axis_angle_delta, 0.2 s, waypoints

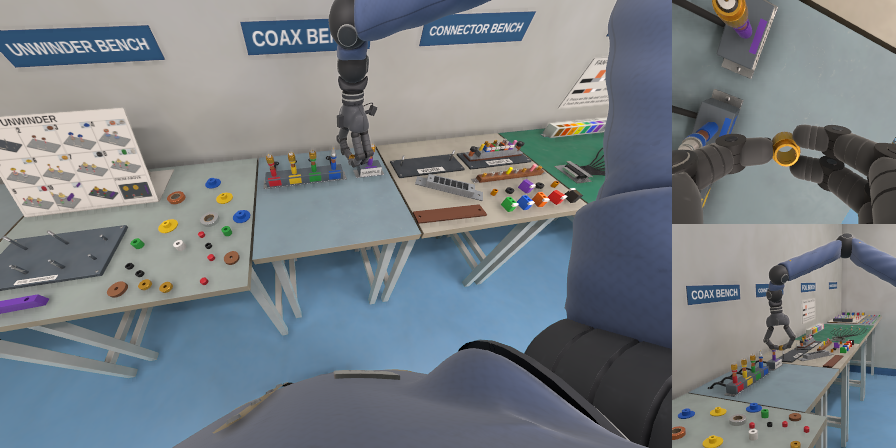R 749 -187 127, -9 -3 -100, -94 -33 9, 14, tips 0 -20 158, 15 17 160, -15 16 160. Base. Camera 132 -19 562, 63 -11 -77, -18 -98 0

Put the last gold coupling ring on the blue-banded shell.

position: 3.1 1.9 1.1; rotation: 0.00 -0.04 1.00 9.5; gripper: 0.0; thumb: 0.0 0.6 -0.3; index: 0.0 -0.6 -0.3; middle: 0.0 -0.5 -0.2
base: 0.0 0.0 0.0
